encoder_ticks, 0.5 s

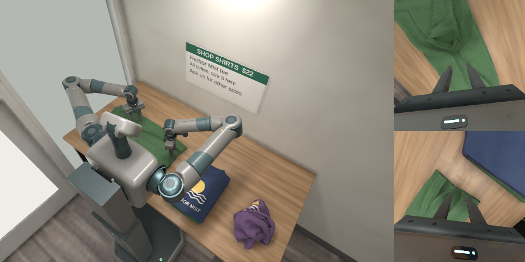R joints 98 12 -104 132 -95 76 5, 374 5 85, 3 1 -100, -91 -41 -3, 46. L joints 95 70 -97 136 -89 89 -47, 414 343 118, -2 1 -100, 92 -38 -3, 46. Torso joints 716. Base. Camera -244 -538 1319, 54 32 -78, 56 -83 4
3160,2187,861,3549,971,2911,2107,46,3133,2843,946,3590,1032,3057,1514,46,716,0,0,2048

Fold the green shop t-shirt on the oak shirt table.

3157,2155,858,3629,931,2908,1987,49,3111,2608,954,3526,1033,3049,1456,49,719,0,0,2048
